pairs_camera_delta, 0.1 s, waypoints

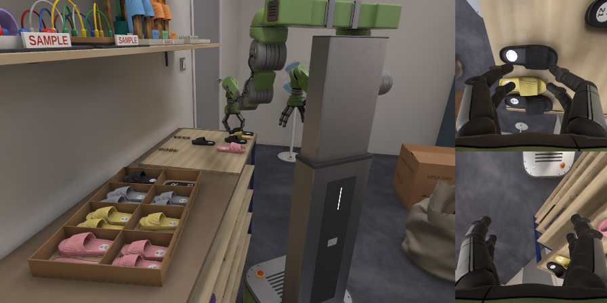R 355 -155 1576, -1 94 35, -92 13 -38, 126, tips 18 -74 147, 18 74 147, -18 74 147, -18 -74 147. L 39 -135 1726, 9 94 33, -96 0 27, 57, tips 18 36 146, 18 -37 146, -18 -37 147, -18 37 147. Base. Camera 575, 1 -93 -36

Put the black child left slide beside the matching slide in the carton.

R: position x=+0 y=+0 z=+0 rotation rx=+0.1 ry=+0.0 rz=+0.0 | L: position x=+0 y=+0 z=+0 rotation rx=+0.1 ry=-0.3 rz=+0.0 grip=-1 thumb thumb_x=+0 thumb_y=+0 thumb_z=+0 index index_x=+0 index_y=+1 index_z=-1 middle middle_x=+0 middle_y=+0 middle_z=+0 ring ring_x=+0 ring_y=+0 ring_z=+0 | base forward=+61 left=-46 turn_left=+0.0
